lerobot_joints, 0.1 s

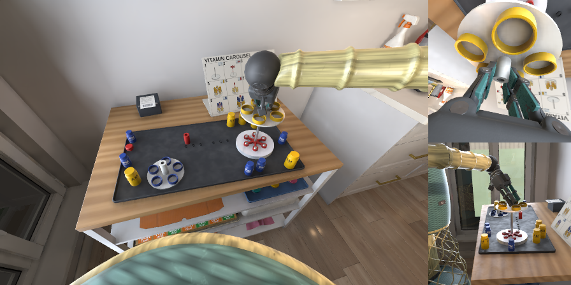R joints 115 29 79 120 69 89 -78, 710 -2 1027, 65 -14 -75, 21 98 0, 25. Torso joints 522. Camera 127 23 1372, 67 20 -71, 29 -96 0
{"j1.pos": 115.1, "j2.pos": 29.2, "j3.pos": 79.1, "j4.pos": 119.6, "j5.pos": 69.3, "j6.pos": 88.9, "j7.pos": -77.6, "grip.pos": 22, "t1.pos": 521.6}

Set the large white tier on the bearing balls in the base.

{"j1.pos": 112.6, "j2.pos": 29.0, "j3.pos": 77.5, "j4.pos": 120.9, "j5.pos": 66.2, "j6.pos": 88.3, "j7.pos": -75.4, "grip.pos": 12, "t1.pos": 523.3}
